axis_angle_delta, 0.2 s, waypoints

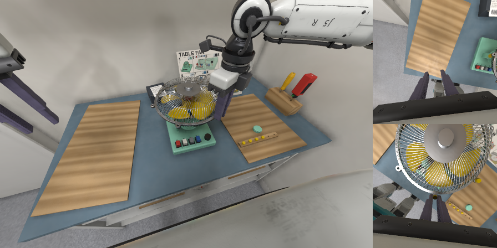R 404 -212 229, 0 0 -100, 50 -87 0, 13. L 420 260 314, 0 0 -100, 35 -94 0, 39. Base. Head -15 50. Camera 144 -21 534, 62 -17 -76, -27 -96 0

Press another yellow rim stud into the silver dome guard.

right position: 0.0 0.0 -1.1; rotation: 0.68 0.64 0.37 0.1; gripper: 0.0
left position: 0.0 0.0 0.0
base: 0.0 0.0 0.0
head: 0.1 0.0
